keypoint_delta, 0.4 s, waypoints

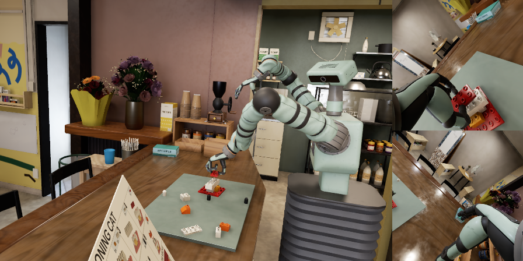R 263 106 1493, 0 100 0, -95 0 30, 81, tips 13 -10 103, 18 89 104, 3 90 105. L 112 437 1240, -4 100 1, 96 4 -28, 16, tips 14 -18 91, 14 -58 92, 5 -37 54. Base. Camera 526, 1 19 98, 100 -6 0

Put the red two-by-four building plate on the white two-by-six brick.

R502500502499500500499500501 L492517488484499502514500499t500492497i501509497m500500500 B500500500
